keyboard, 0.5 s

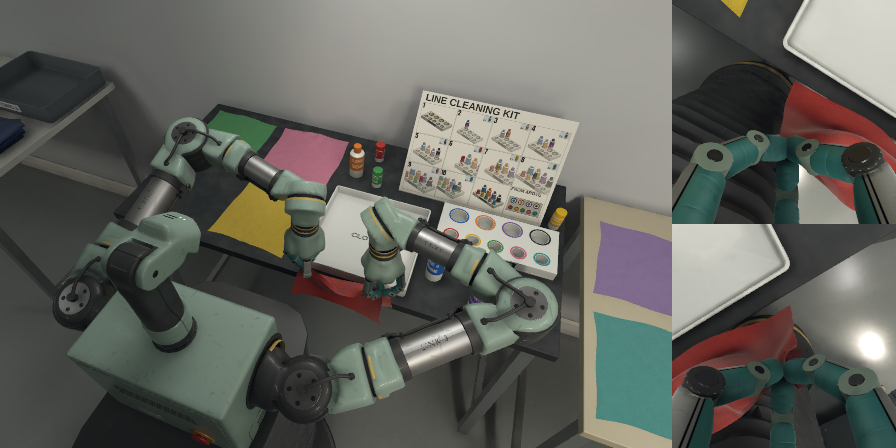R 108 845 517, 6 100 -3, 16 -4 -99, 2, tips 0 -9 144, 7 4 144, -9 4 144. L -74 844 586, -7 100 2, 77 4 64, 1, tips 0 8 143, 6 -1 142, -11 -4 144. Base. Camera 946, 0 76 65, 100 0 0

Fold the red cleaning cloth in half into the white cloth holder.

R> x2 L> z19
